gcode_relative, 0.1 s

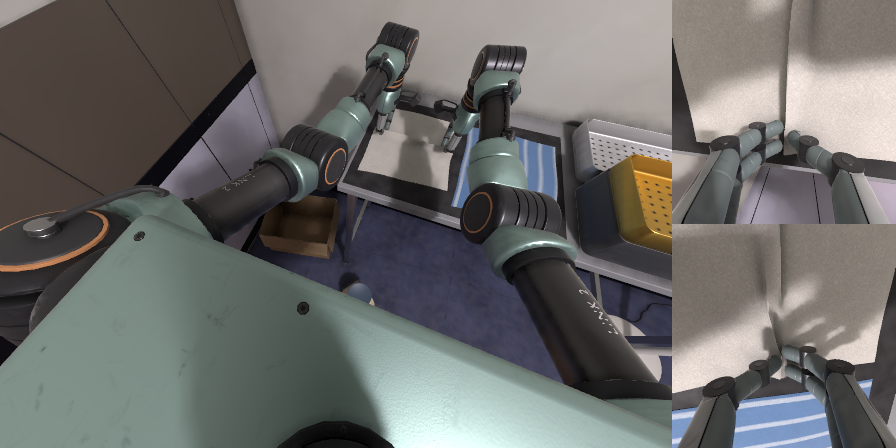R 715 -102 821, 14 0 -99, 99 -1 14, 1, tips 0 -11 144, 12 6 146, -12 8 146. L 718 99 822, 14 0 -99, -99 0 -14, 4, tips 0 12 145, 12 -9 147, -12 -9 147. Base. Camera 128 10 1313, 41 18 -89, 37 -93 -2

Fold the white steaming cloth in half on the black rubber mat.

T1 G91 G1 X0.0 Y0.0 Z0.0 A0.0 B0.0 C0.0 S0.0
T1 M100 (thumb) 0.0 10.4 -6.2
T1 M100 (index) 0.0 -8.6 -4.8
T1 M100 (middle) 0.0 -8.3 -4.5
T2 G91 G1 X0.0 Y0.0 Z0.0 A0.0 B0.0 C0.0 S0.0
T2 M100 (thumb) 0.0 -1.5 0.1
T2 M100 (index) 0.0 1.4 0.0
T2 M100 (middle) 0.0 1.4 0.0
